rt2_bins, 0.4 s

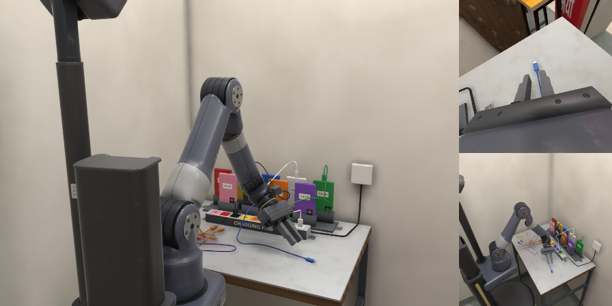R 376 -256 54, -35 -68 -64, -89 45 0, 21. Base. Camera -804 -391 590, 94 27 -22, 27 -96 -1

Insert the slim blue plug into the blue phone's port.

0 122 115 116 128 128 128 207 128 128 128
